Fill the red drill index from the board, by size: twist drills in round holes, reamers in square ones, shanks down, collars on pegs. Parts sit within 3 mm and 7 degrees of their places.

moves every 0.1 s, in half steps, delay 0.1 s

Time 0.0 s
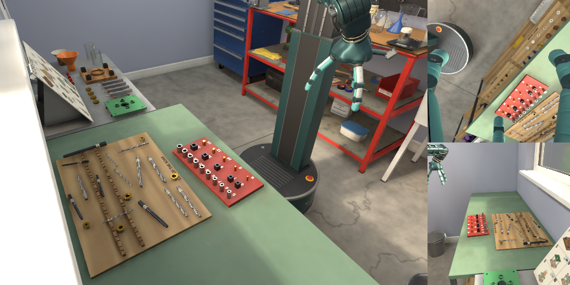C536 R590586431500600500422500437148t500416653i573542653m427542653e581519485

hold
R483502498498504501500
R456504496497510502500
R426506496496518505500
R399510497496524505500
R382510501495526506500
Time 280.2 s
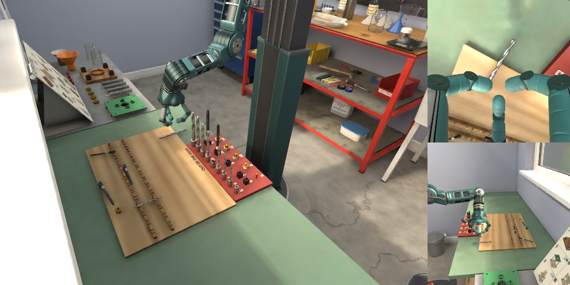C536 R462646479500600500552500415021t500481636i516509636m484510636e514579514

Rt500454517i541523517m460523517
Rt500449509i548528509m452528509
Rt500464501i533519501m466519501
Rt500477497i520512497m480512497
hold
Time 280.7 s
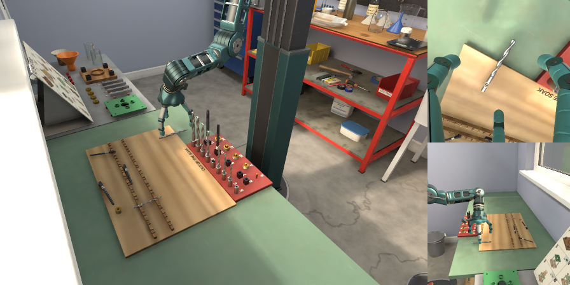C536 R462646479500600500552500415133t500426654i565537654m435537654e514579514

Rt500495499
Rt500498500
Rt500503501i498499500m502499500
Rt500510503i493496502m509495503
Rt500522507i485491505m515491505
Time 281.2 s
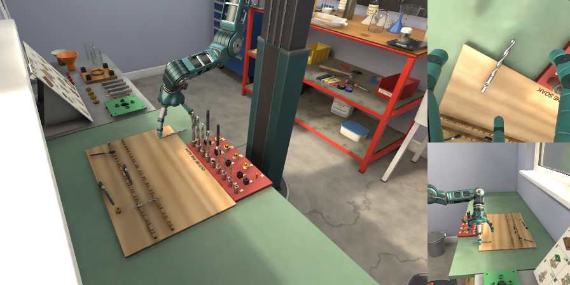C536 R462646479500600500552500415148t500416653i573542652m428542652e514579514

Rt500522506i485491504m515491504
Rt500522504i485491503m515491503
Rt500523502i485491502m515491502
Rt500522501i485491501m515491501
Rt500518499i485491500m515491500
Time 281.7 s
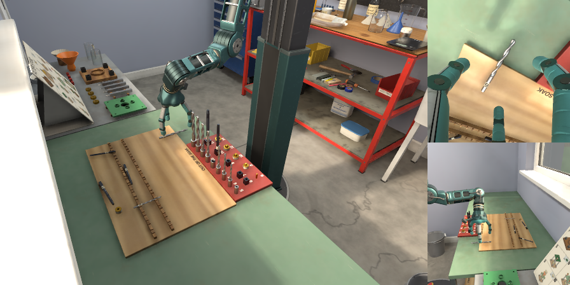C536 R462646479500600500552500415100t500447660i553530657m448530658e514579514

Rt500512498i485491499m515491499
Rt500509497i485491498m515491498
Rt500509496i485491497m515491497
Rt500509496i485492497m513492497
Rt500509495i489494496m510494496
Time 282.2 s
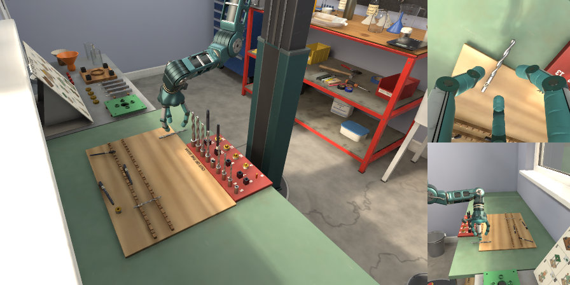C536 R462646479500600500552500415050t500469657i530517656m471517656e514579514

Ri493496497m507496497
R515490510t500504498
R535476520
R541480525
R540492524
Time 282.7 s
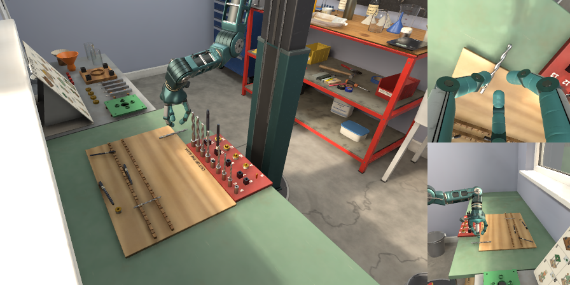C536 R465644481500600500552500415027t500479652i519511652m482511653e517581517

R526500516
hold
hold
hold
R500524500
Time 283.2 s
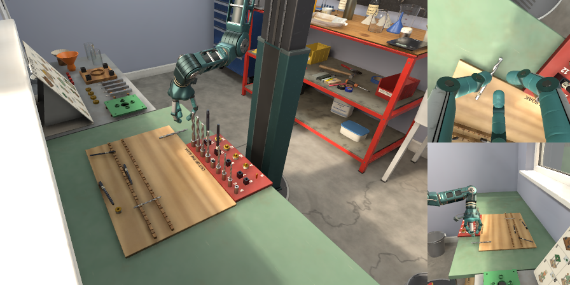C536 R471643485500600500552500415026t500479652i519511652m482511652e521582521

R500546503
R500552503498498499500
R500546500
R498538499
R498528499
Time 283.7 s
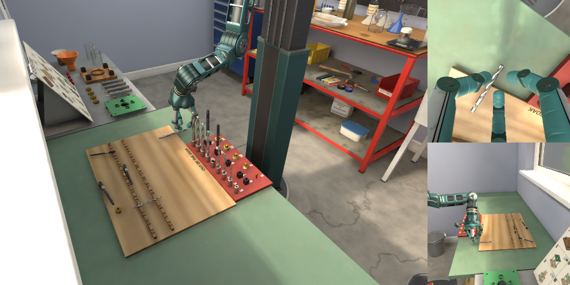C536 R471653485501600500553499415026t500479652i519511652m482511652e520582521

R500520500
R500514500
hold
R500502500
hold
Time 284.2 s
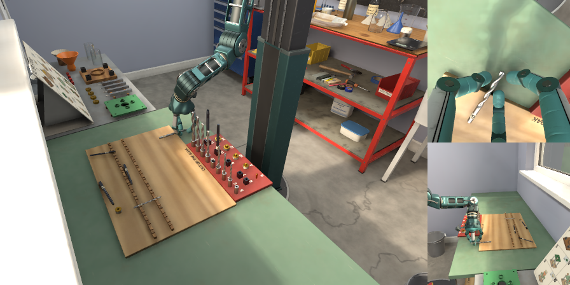C536 R471658485501600500553499415026t500479652i519511652m482511652e519581519

hold
Rt500505500i496498500m504498500
hold
Rt500505500m504498500
Rt500505500i496498500m505497500
Rt500505500i496498500
